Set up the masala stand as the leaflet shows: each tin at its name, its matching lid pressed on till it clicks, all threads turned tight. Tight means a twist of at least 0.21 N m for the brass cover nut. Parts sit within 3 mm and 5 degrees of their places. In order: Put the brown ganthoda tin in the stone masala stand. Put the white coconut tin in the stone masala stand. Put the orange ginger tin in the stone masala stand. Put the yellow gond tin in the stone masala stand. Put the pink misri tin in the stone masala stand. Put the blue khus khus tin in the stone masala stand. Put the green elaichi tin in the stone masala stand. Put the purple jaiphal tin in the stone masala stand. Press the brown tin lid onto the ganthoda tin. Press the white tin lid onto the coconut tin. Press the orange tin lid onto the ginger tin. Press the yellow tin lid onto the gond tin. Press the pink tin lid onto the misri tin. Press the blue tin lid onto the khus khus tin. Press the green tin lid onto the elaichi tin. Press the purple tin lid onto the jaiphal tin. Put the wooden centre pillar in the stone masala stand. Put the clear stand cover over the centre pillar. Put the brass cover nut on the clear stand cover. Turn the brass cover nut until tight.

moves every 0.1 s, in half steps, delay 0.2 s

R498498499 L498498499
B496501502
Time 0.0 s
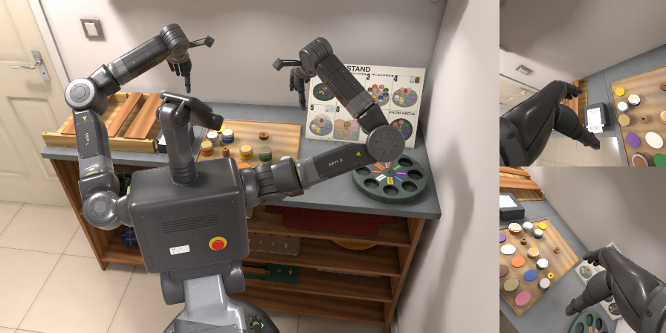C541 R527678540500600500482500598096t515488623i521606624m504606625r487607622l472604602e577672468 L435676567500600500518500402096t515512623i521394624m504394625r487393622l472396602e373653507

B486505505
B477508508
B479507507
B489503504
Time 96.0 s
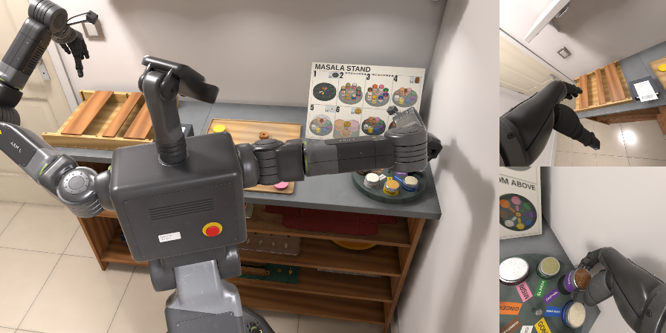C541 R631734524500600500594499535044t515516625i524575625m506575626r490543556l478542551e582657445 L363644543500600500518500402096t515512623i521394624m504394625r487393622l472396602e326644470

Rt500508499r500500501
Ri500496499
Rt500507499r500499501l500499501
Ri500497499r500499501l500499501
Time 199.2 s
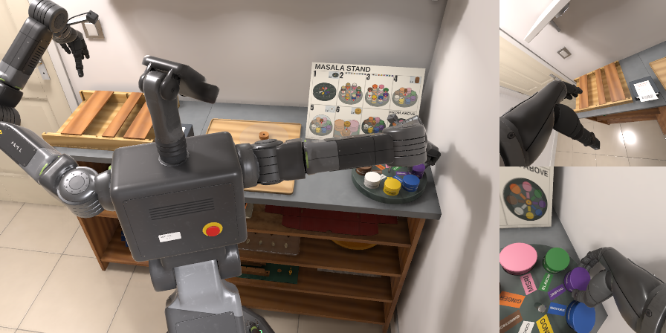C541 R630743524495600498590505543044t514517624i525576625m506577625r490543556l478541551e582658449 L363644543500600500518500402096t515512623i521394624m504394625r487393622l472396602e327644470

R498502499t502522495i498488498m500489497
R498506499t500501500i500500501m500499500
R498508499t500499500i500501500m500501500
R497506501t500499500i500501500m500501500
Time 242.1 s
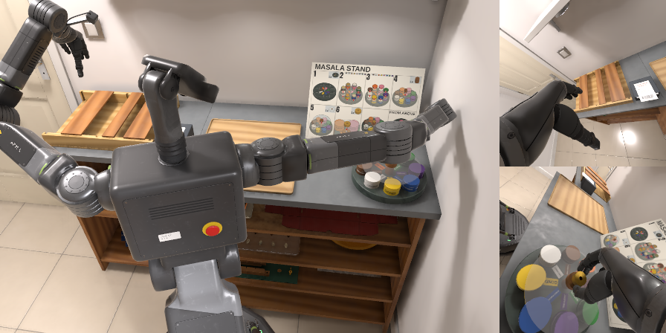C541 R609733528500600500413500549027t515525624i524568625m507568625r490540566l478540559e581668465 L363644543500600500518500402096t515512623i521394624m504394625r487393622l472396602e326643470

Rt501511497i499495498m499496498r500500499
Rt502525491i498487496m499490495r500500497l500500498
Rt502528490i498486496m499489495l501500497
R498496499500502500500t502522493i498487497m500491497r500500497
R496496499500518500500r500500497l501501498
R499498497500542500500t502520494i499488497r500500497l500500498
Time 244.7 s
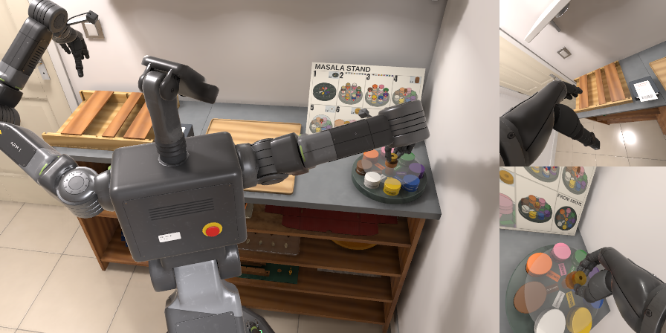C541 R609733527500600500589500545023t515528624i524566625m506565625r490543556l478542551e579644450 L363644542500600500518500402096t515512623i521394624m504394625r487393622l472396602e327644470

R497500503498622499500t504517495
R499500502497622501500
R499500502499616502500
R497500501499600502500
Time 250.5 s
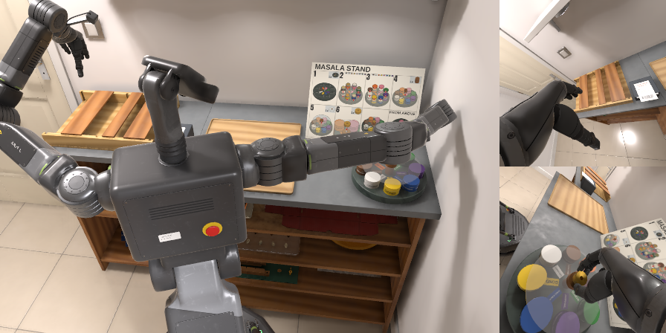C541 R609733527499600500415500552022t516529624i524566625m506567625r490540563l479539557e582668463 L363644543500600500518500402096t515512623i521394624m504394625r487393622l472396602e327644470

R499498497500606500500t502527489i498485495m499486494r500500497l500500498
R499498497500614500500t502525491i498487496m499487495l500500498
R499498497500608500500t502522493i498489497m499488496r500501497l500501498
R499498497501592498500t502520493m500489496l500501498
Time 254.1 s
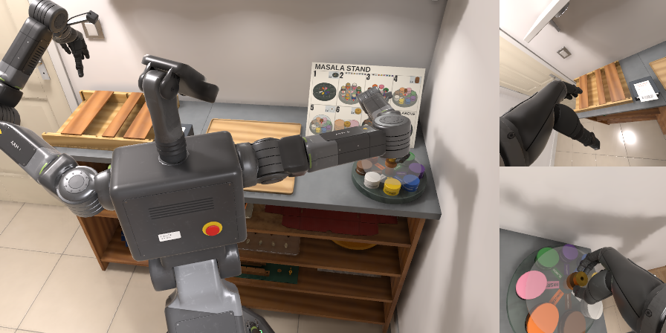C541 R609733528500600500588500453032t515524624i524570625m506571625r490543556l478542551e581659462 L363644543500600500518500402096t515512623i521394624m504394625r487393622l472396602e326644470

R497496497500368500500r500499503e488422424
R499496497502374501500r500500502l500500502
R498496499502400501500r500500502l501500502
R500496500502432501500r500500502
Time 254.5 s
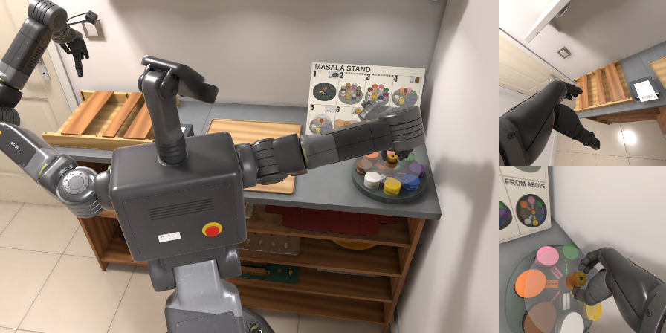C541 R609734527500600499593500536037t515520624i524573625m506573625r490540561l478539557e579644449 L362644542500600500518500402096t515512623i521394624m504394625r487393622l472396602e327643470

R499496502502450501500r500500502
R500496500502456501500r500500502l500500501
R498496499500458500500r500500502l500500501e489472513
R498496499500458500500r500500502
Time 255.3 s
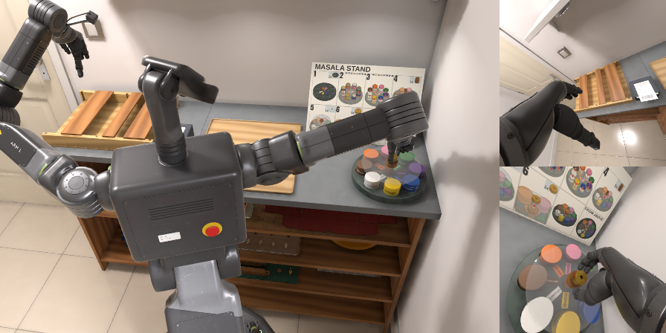C541 R609733527500600500548500588037t515521624i524573625m506573625r490540566l479539559e577637448 L362644543500600500518500402096t515512623i521394624m504394625r487393622l472396602e327644470

R496498501500458500500
R496498501500458500500
R498498499498452499500
R498498499498436499500
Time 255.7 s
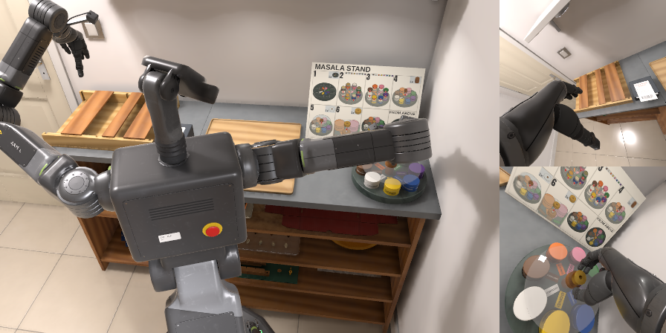C541 R609733527500600500524500597037t515521624i524573625m506573625r490540566l479539559e580649439 L363644542500600500518500402096t515512623i521394624m504394625r487393622l472396602e327644471

R497498501500418500500
R499498502500402500500
R499498502500386500500
R499498504500384500500
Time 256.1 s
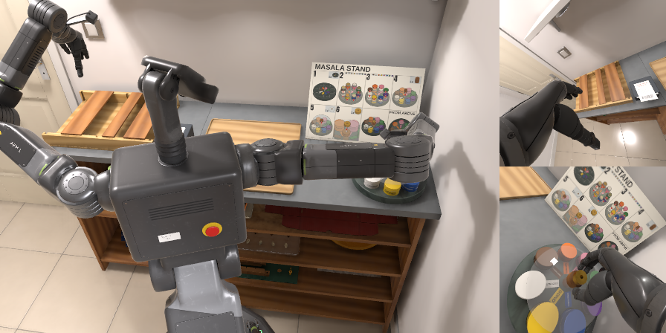C541 R609733526500600500485500599037t515521624i524573625m506573625r490540566l479539559e582661439 L362644542500600500518500402096t515512623i521394624m504394625r487393622l472396602e327644470

R497496503500394500500
R497496503500422500500
R496498499498458499500
hold
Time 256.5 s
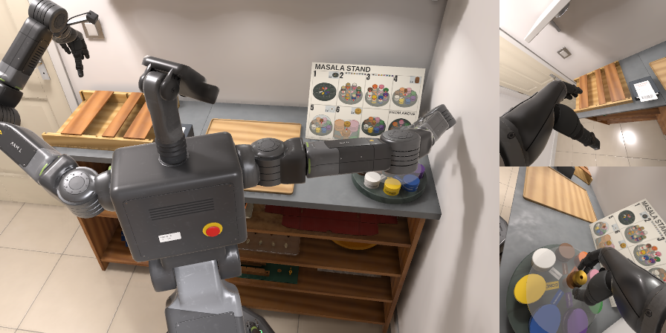C541 R610733527500600501423499564037t515521624i524573625m506573625r490540566l479539559e582668458 L363644543500600500518500402096t515512623i521394624m504394625r487393622l472396602e326644470

hold
R499498497
Rt500502500i499499500m500498500
Rt500505500i499496500m500496500
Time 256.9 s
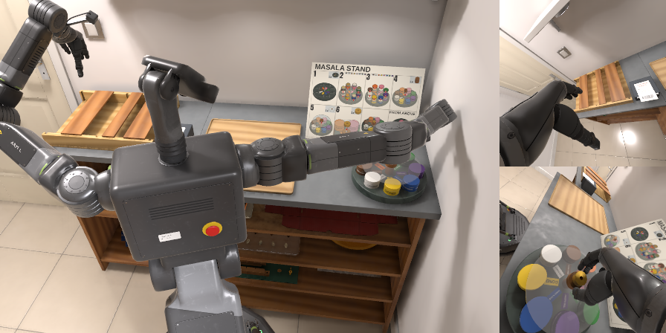C541 R609733527500600500413500549037t515521624i524573625m506573625r490540566l479539559e581669465 L362644543500600500518500402096t515512623i521394624m504394625r487393622l472396602e326644470

Rm500496500
Rt500504500i500496500m500496500
Rt500504500i500496500m500496500
Ri500496500m500498500
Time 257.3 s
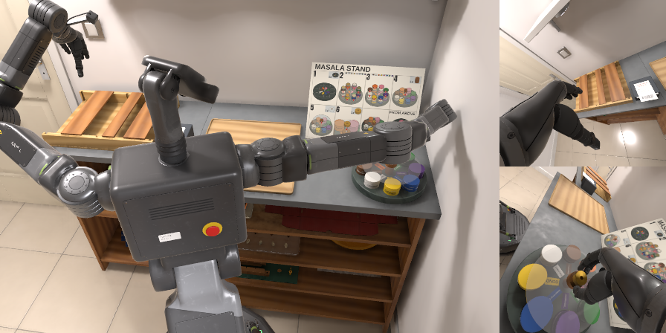C541 R609733527500600500413500549029t515525624i523569625m506569625r490540566l479539559e581669466 L363644543500600500518500402096t515512623i521394624m504394625r487393622l472396602e326644470

Rt500499500i500501500m500499500
Rt501512497i499494499m500494498r500500499l500500499
Rt503526491i498487496m499487495r500500497l500500497
Rt504533486i498483494m499483492l501500497
R498498499500502500500t504530488i498484495m499484494r500500497
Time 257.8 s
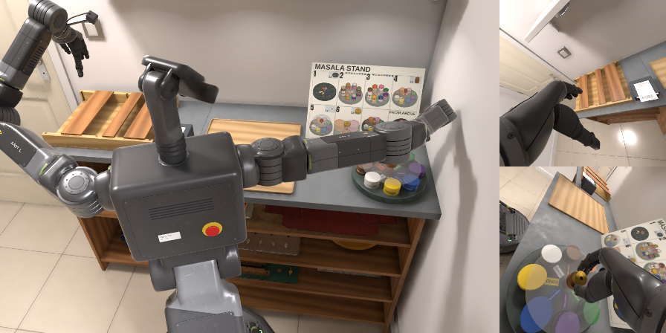C541 R609733527500600500413500549024t515528624i523568625m506567625r490540565l478539559e581669466 L363644543500600500518500402096t515512623i521394624m504394625r487393622l472396602e327644470

R499496497500522500500i498483495r500500497l501501498
R497496497501546498500t504528489i498484495m500485494l501501498
R498498495501576498500t503525491i499486496m500487495r500500497l500500498
R498498495500600500500t503522492i499487496m500489495l500500498
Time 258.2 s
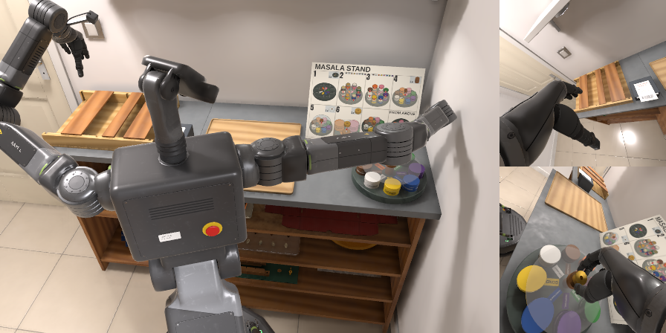C541 R609733527500600499417500556022t515530624i523567625m506566625r490540561l479540555e581668464 L363644543500600500518500402096t515512623i521394624m504394625r487393622l472396602e327644470

R498498495500612500500t503520494i499489497m500490496r500501497l500500498
R497498497500612500500t503517495i498490498m500491497l500501498
R497498497503596499500r500501498
R498498499503580499500t503515496l500501499
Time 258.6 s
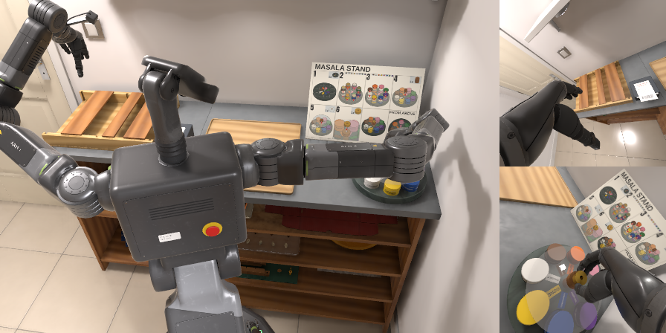C541 R609733527500600499475501597022t514529624i524567625m506567625r490541558l479540552e582662441 L362644542500600500518500402096t515512623i521394624m504394625r487393622l472396602e326644470

R498498499501566498500i498490497r499501499l500501499
R498498499500562500500m500491497
R499498497500554500500i499491497m500492497r500501499
R499498497500548500500r500501499
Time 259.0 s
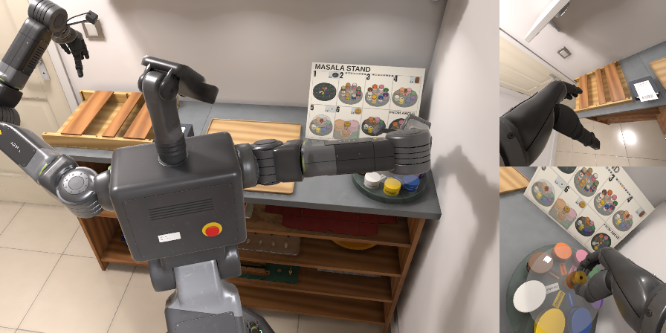C541 R609733527500600500517500598023t515529624i524567625m506566625r490542557l478542551e581653438 L363644543500600500518500402096t515512623i521394624m504394625r487393622l472396602e327644470

R498498499500542500500
R496500499500540500500e482446551
R496500499500538500500t502517495i498490498m499491497
R496500499500542500500e505512491
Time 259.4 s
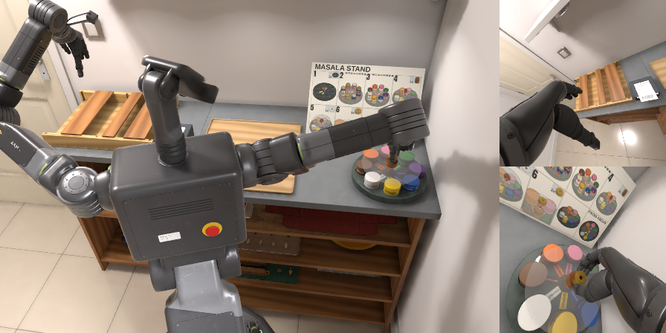C541 R609733527500600500549500587023t515529624i524567625m507566625r490543556l478542551e577636448 L363644543500600500518500402096t515512623i521394624m504394625r487393622l472396602e327644471

R496500499500558500500
R498500499500582500500
R497500501500600500500
R497498501500612500500t502515495i498491497m500492497
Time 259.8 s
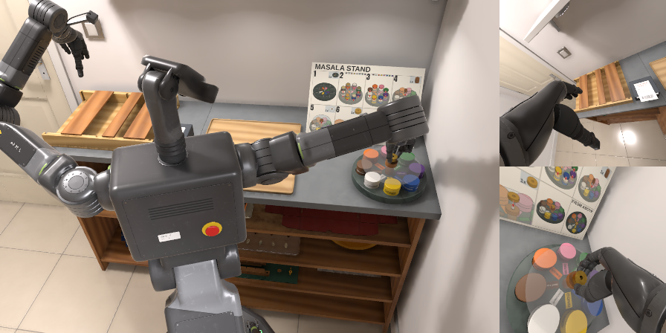C541 R609733527500600500572500569023t515529624i524567626m506566625r490543556l478542551e577638447 L363644543500600500518500402096t515512623i521394624m504394625r487393622l472396602e327643471

R499500502500618500500
R499500502498620499500
R499498502498620499500t503518495
R497498501497620501500t504523493i499491498m500492497
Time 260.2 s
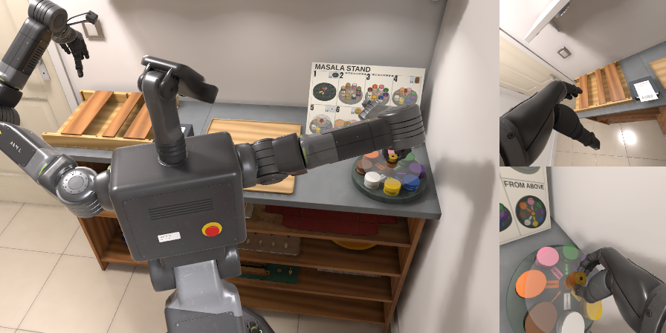C541 R609733527500600501600500504023t514527624i523566625m506565625r490543556l478542551e580647454 L362644543500600500518500402096t515512623i521394624m504394625r487393622l472396602e327643470

R497498501499612502500t504525492i499490497m500491496
R498500499499600502500
R498498499498572499500t505523493
R498498499497538501500
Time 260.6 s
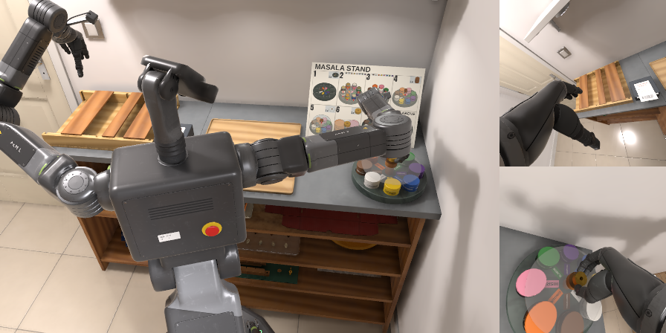C541 R609733528500600501576500435022t513528624i524566625m506565625r490543556l478542551e581664467 L363644543500600500518500402096t515512623i521394624m504394625r487393622l472396602e327643470

Rt506521494i499491498m500492497
hold
hold
R498498499500496500500t504515496i498494498m500494498
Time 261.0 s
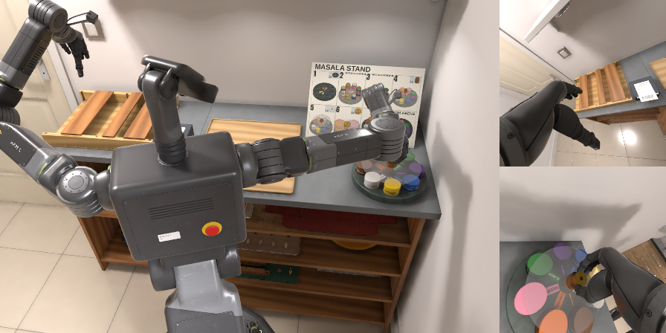C541 R609733528500600500558500419022t513528624i524566625m506565625r490543556l478542551e579672473 L362644543500600500518500402096t515512623i521394624m504394625r487393622l472396602e327643471

R500498500500492500500t501505499i499498499m500498499
R500498500500490500500t500499500i500501500m500501500
R498498499501486503500t500499500m500501500
R498500499501470503500t500499500i500502500m500502500
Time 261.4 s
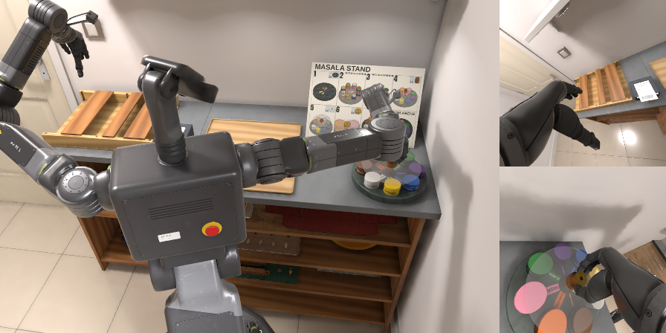C541 R609733528501600500561499420024t513527624i524567625m506566625r490543556l478542551e579671472 L362644543500600500518500402096t515512623i521394624m504394625r487393622l472396602e327643471

R498500499499446502500t500498500i500502500m500502500
R496498499500414500500t500495500i500505500m500505500r500499501l500499501e511436443
R497496497500388500500t501495500m500505500r500497503l500500503
R495494496500374500500m500503500r500498506l500499504
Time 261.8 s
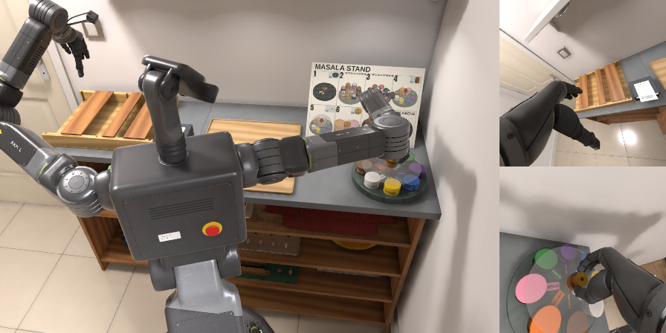C541 R609734528500600500583500445031t513523624i524570625m506570625r490542556l478542551e581664466 L363644543500600500518500402096t515512623i521394624m504394625r487393622l472396602e327644471

R496496494500368500500t501499500r500500505l501497504
R495496496499368502500t501500500r500500503l501498504
R497496497499374502500r500500502l501499504
R498496499502402501500r500500502
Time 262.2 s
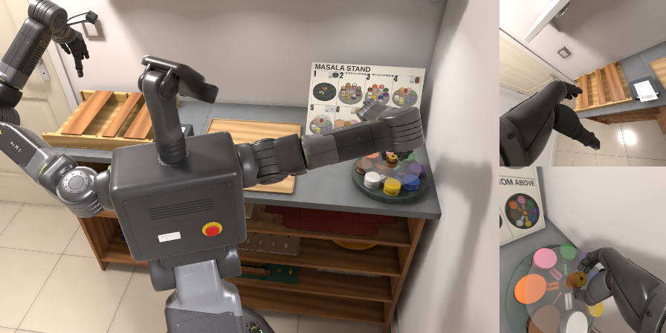C541 R609734527500600499597500526037t514520624i524572625m506573625r490541562l479539556e580647452 L362644542500600500518500402096t515512623i521394624m504394625r487393622l472396602e326644470

R500496500502432501500r500500502
R500498500502452501500r500500502l500500501
R500496500502458501500r500500502
R498496499502458501500
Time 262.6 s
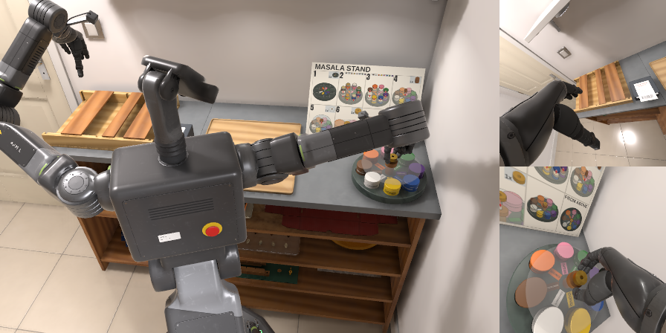C541 R609734527500600499570501571037t515520624i524572625m506573625r490540565l479539559e578640447 L363644542500600500518500402096t515512623i521394624m504394625r487393622l472396602e327643470

R498496499500458500500
R500496500501460498500
R502496501501462498500
R500498500500462500500
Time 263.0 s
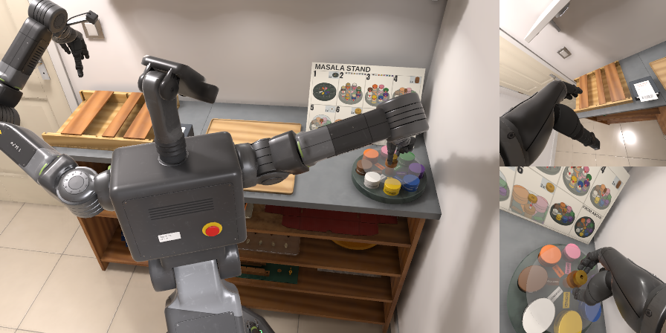C541 R609733527500600499548500587037t515520624i524572625m506573625r490540566l479539560e577637448 L362644543500600500518500402096t515512623i521394624m504394625r487393622l472396602e326644470

R498498499500462500500
R496498499500460500500
R496498501500460500500
R497498501500460500500
